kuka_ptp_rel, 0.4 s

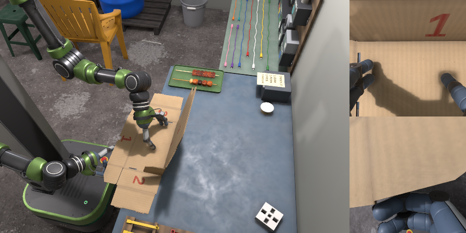R joints 5 -24 102 70 -62 59, 408 -113 713, 52 26 -82, -11 -92 -37, 64, tips 0 -102 127, 12 -21 98, -12 -22 97. L joints -15 8 95 35 -79 91, 568 37 801, 37 0 -93, -11 -99 -4, 99, tips 0 59 145, 12 -58 147, -12 -57 147. Torso joints 594. Base. Camera 797 -524 1684, -16 59 -79, 97 22 -4

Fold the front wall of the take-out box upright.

R: PTP_REL {A1 0.12, A2 0.42, A3 -0.49, A4 0.03, A5 -0.09, A6 -0.11}
R: GRIP(63.6)
L: GRIP(111.0)
L: SET_thumb({thumb_x 0.0, thumb_y 1.0, thumb_z 0.1})
L: SET_middle({middle_x 0.0, middle_y -1.0, middle_z 0.0})
